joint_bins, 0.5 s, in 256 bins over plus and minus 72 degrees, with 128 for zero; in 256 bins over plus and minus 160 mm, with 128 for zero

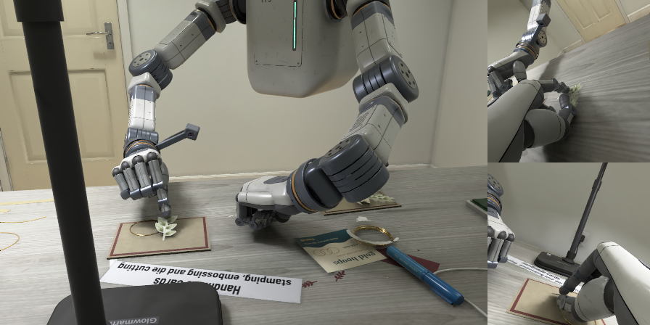R joints 53 18 -87 62 -136 -19 -147, 546 101 31, 30 70 -65, 58 41 71, 0, tips 14 36 125, 17 49 125, 7 45 64, -10 42 58, -22 41 52. L joints 45 29 -21 38 87 -100 -108, 454 218 -14, -4 -30 -95, 12 94 -31, 0, tips 33 -78 95, 29 -113 120, 6 -41 64, -10 -38 59, -22 -37 55. Torso joints 510. Camera 904 551 296, -73 -60 -32, -63 78 -2

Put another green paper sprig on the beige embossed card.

128 133 130 135 129 130 127 14 128 125 128 128 134 127 128 127 133 128 127 133 127 127 132 91 136 143 183 133 152 166 0 128 128 128 127 130 128 128 128 128 128 128 128 128 128 128 128
